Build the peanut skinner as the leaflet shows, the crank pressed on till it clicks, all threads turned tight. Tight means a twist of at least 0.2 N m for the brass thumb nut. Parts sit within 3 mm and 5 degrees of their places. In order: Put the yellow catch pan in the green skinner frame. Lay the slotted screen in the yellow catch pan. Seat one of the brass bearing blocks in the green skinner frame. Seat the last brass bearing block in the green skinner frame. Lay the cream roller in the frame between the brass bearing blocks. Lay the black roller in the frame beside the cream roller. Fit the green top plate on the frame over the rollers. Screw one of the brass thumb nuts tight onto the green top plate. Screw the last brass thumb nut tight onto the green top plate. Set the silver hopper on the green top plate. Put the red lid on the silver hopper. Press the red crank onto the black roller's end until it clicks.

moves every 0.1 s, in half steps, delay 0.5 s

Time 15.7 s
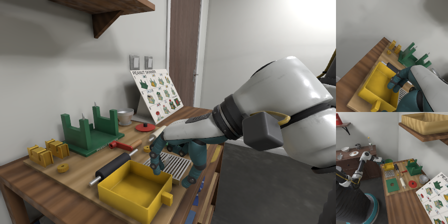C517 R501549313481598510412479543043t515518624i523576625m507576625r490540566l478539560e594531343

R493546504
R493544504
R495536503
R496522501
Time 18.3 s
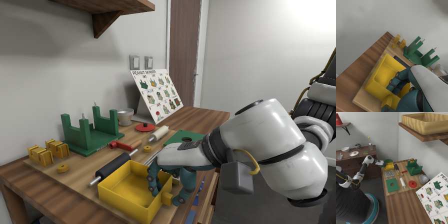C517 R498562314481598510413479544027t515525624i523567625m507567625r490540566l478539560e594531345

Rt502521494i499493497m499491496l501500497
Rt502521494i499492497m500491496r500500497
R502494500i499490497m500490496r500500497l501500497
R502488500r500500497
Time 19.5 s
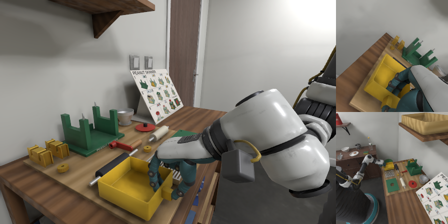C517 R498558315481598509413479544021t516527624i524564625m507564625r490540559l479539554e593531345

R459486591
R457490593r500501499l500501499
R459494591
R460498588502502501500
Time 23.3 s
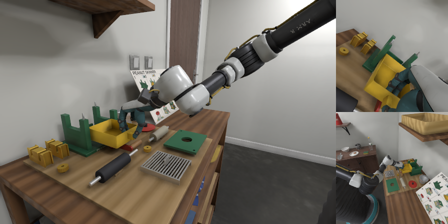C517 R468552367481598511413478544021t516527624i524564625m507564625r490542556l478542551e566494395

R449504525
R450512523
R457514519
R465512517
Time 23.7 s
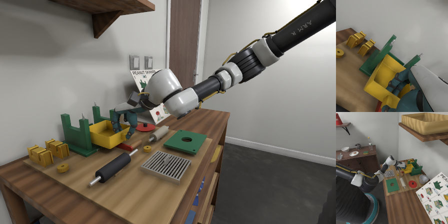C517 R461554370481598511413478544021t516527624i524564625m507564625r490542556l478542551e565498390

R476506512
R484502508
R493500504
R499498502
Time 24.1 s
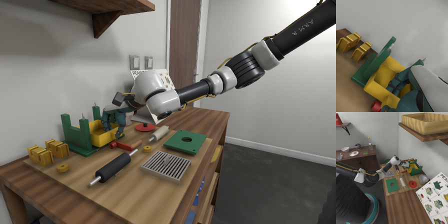C517 R450557376481598510413478544021t515527624i524564625m507564625r490542556l478542551e560502381

hold
R502496500
hold
hold
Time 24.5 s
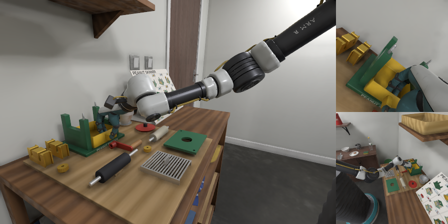C517 R445559378481598511413478544021t515527624i524564625m507564625r490542556l478542551e556503374

Rt502515496i499493498m499492497r500501500
Rt501505499i500498499m500497499
Rt500499500i500501500m500501500r500499500
Rt500497500i500503500m500503500r500499500
Rt500495500i500505500m500505500
Rt500493500i500508500m500509500r500499504l501498502
Rt500496500i500506500m500506500l500499503
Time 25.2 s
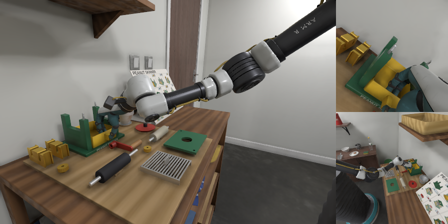C517 R444559378481598511413478544021t515527624i524564625m507564625r490542556l478542551e555504372

Rr500499507l501498506
R504494499l500499503
R504492499r500500504l501498503
R504488499r500500502l500499503
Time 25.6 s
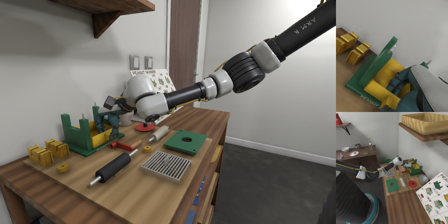C517 R444559378480597511413478544028t516524624i524567625m507567625r490542556l478542551e555504372

R506480499r500500502
R509472496r500500502
R519466487500498498500
R532466480
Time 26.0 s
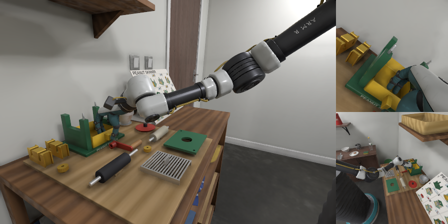C517 R445559378480597511413478544038t516520624i524573625m507573625r490540563l479540556e555504373

R551468467497496497500
R569476454497496495500
R587486443496494493500
R594492439498494492500
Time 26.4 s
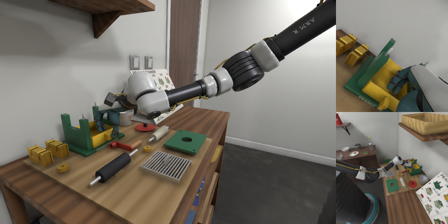C517 R445556378480597511413477544038t516520624i524573625m507573625r490540565l478539559e556502375

R598496437498494492500
R597496435496494491500
R597496435496494491500
R595496435496494491500
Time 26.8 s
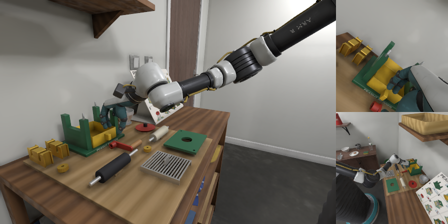C517 R454551372482598509412480542038t516520624i524573625m507573625r490540566l478539559e561497387

R595496435496494493500
R594496437498494492500
R584496442498494492500
R572496449496496493500
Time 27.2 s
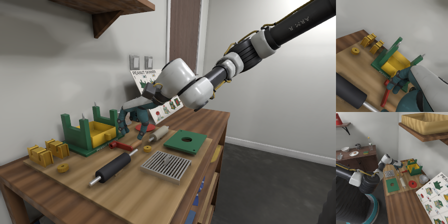C517 R474550359486599507409485539038t516520624i524573625m507573625r490540566l478539559e565489397

R552498462
R534498473499498496500
R517498485
R504498493
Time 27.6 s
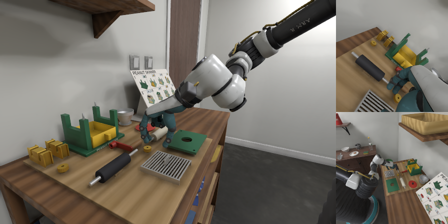C517 R493550347491599504407490535038t516520624i524573625m507573625r490540566l478539559e570491399

hold
hold
hold
hold
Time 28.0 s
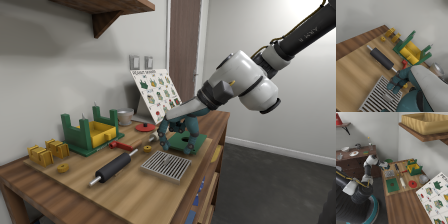C517 R505549339494600502406494534038t516520624i524573625m507573625r490540566l478539559e580503395

hold
R500498494
hold
hold
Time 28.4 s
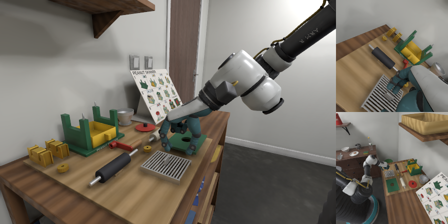C517 R505549339495600502406494533038t516520624i524573625m507573625r490540566l478539559e580504394

hold
B501499499
B507494493
B517484481
B527472469
B535464460
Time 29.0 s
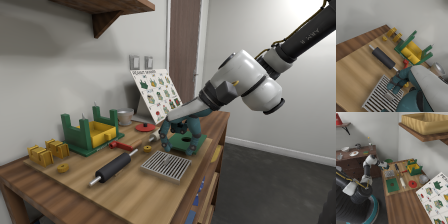C517 R505549338495600502406494533038t516520624i524573625m507573625r490540566l478539559e580505394

B538461457
B536464460
B527472469
B517483480
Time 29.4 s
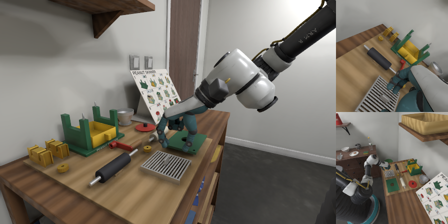C517 R502548343494600503407494537038t516520624i524573625m507573625r490540566l478539559e578505395

hold
hold
hold
hold
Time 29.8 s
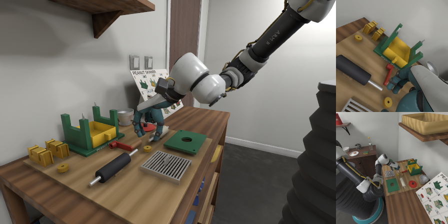C517 R482550361496600503412495547038t516520624i524573625m507573625r490540566l478539559e567504403

hold
hold
hold
hold
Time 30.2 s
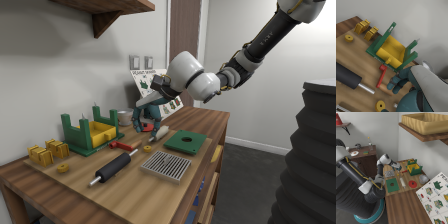C517 R482549365495600503413494549038t516520624i524573625m507573625r490540566l478539559e566505406

hold
hold
R506498490t499503500i500497500m500496500
R513498484500498498500t499504500i500495500m500495500
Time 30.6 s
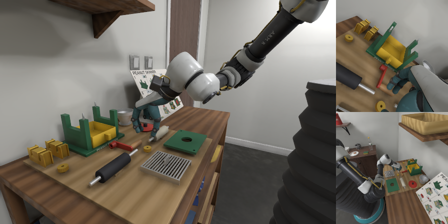C517 R481550365495600503413494549038t516520624i524573625m507573625r490540566l478539559e565504406

R524498471t500504500m500495500
R534496463500498498500t500504500i500495500m500495500
R546498452497496497500t500504500
R550496446497494495500
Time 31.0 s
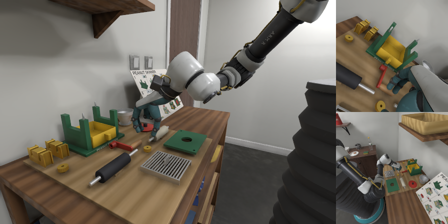C517 R482549365495600503413494549038t516520624i524573625m507573625r490540566l478539559e565505406

R549496447i499499500m500498500
R540496453499496496500t501508498i499495499m500496498r500500498l501501499
R529498466t500502500i500499500m500499500r499500500l501500500
R519500479500498498500t500500501i500501500m500502500l500500501
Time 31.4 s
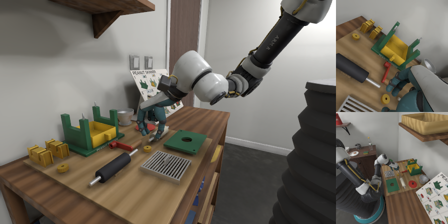C517 R487549359496600502412496548027t515525624i524567625m507566625r490540566l478539559e570512400

R510500489r500500501
hold
hold
hold
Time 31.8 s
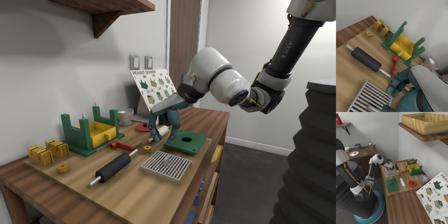C517 R496549351499600501411499546020t515529624i523565625m507564625r490540566l479539559e581523384

R501510496
R501526496
R501542498
R500550498498500500500
R500546498
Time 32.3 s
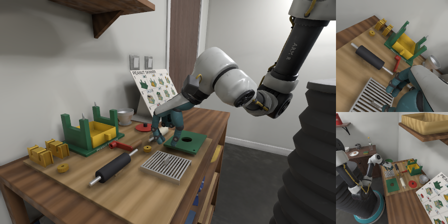C517 R498549348500600501411499545022t515529625i523566625m507566625r490540566l478539560e584526379

R500536498
R500522498
R500512498
hold
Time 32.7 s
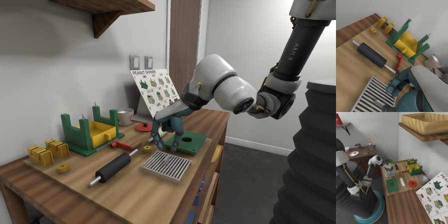C517 R498554348500600501411499545022t515529625i523566625m507566625r490540566l478539560e587526377

R501500496
hold
hold
hold
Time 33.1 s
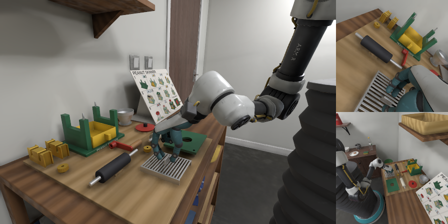C517 R498562348499600500411500545022t515529625i523566625m507566625r490540566l478539560e589526377

Rt500507499i500496500m500495500
hold
Rt500506500i500496500m500495500
Rt500504500i500496500m500495500
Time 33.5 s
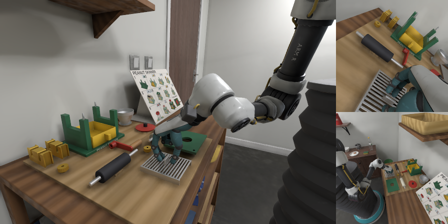C517 R498563348499600500411500545022t515529625i523566625m507566625r490540566l478539560e590526376

Rt500503500i500496500m500495500
R500498498t500504500i500496500m500495500
Rt500504500i500495500m500495500
Rt500504500i500495500m500495500
Rt500499500i500495500m499500500
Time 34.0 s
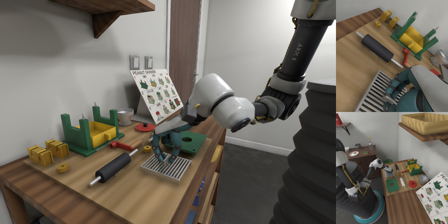C517 R498563348499600500411500545011t515535624i523562625m507561625r490540566l478539560e590526376

Rt500501499i500498500m500498499
Rt500509497i499498499m499496498r500500499l501500499
Rt501517495i499495498m500493497r500500497l501500497
Rt502520493i498493497m499491496
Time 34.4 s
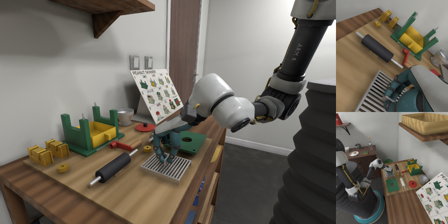C517 R498563348499600500411500545003t515538625i523557625m507555626r490540566l478539560e590526376

Rr500500497l501500497
R500494498i498492496r500500497l501500497
R500490498
R496482499r500500497l500500498
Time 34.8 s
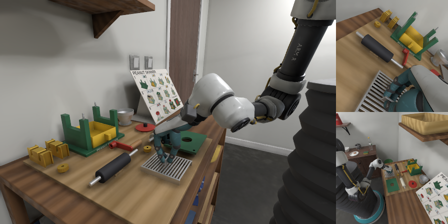C517 R498563348499600500411500545001t515538624i524554626m506554625r490540566l479539560e590526376

R490472502i499492497r500500497l500500498
R480464509
R465458517r500501498l500501498
R449458527
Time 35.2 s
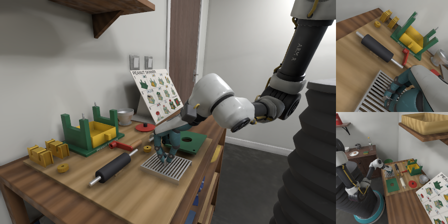C517 R498563348499600500411500545000t515540624i523554625m506554626r490540562l479539556e590526377

R435460537
R424466544m499490495r499501499l500501499
R417470546
R415476546
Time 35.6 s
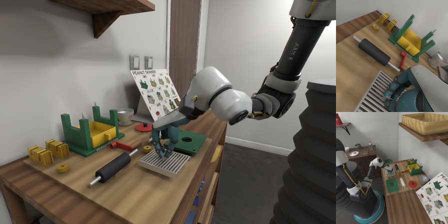C517 R496558349499600500411500545000t515540624i524555625m506554626r490540559l479539553e586525380

R418480545r500501499l500501499
R424482542
R436486534
R451490527
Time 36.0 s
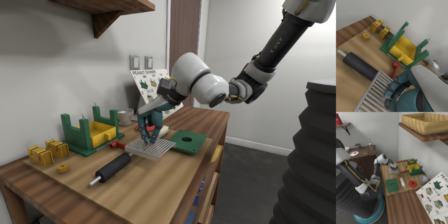C517 R484551356500600499411500545000t515540624i524555625m506554626r490541558l479540552e569515396

R467492518
R482494509
hold
hold
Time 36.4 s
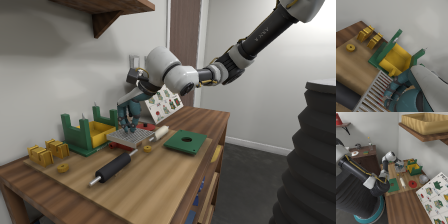C517 R467547366500600499411500545000t515540624i524555625m505554626r490542556l478542551e554500405

hold
hold
hold
R502498500
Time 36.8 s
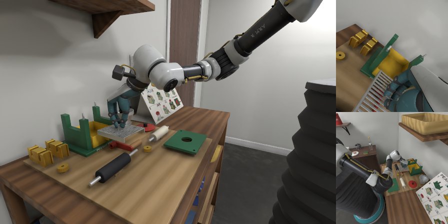C517 R459546371500600499411500545000t515540624i524555625m505554626r490542556l478542551e550498405

hold
hold
hold
R498496499502498501500
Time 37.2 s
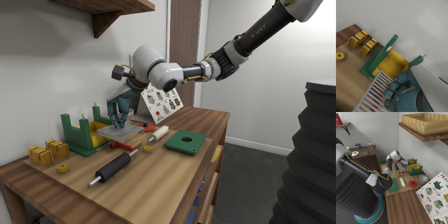C517 R459546371500600500411500545000t515540624i524555625m505554626r490542556l478542551e550498405

R494496500502496501500
R484496504502494501500
R472496511503494503500
R458498521505494503500
R445498526t501517494i498491497r500501499
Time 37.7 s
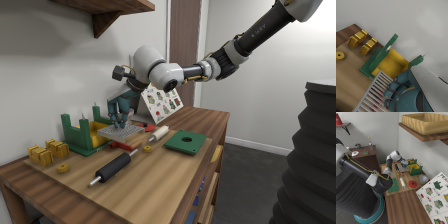C517 R459547371500600500411500545000t515540624i524555625m505554626r490542556l478542551e550498406

R435500531
R432500531
R432500531
R434498531500498502500
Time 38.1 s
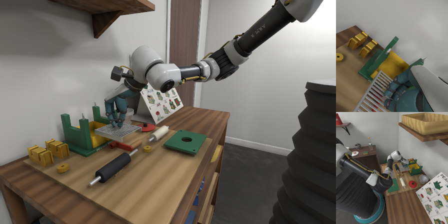C517 R456546372498600501409498542000t515540624i524555625m505554626r490542556l478542551e549498405

R439498530
R449498525
R463498517
R478496510
